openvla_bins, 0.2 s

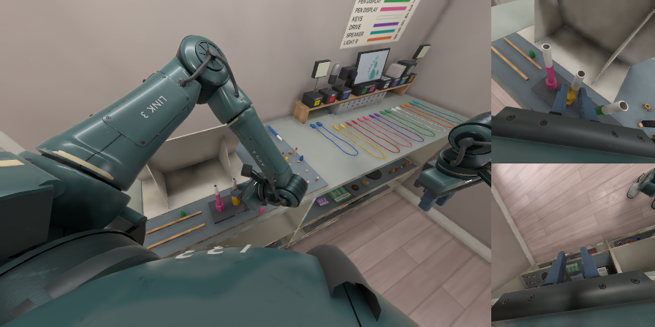R 475 100 417, 28 74 62, -94 34 1, 28. L -27 88 536, -63 13 77, 58 -59 57, 20. Base. Head 25 46. Camera 556, 0 -69 -72

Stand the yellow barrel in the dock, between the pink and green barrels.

128 128 128 128 128 128 66 128 128 128 128 128 128 65 128 128 128 128 128
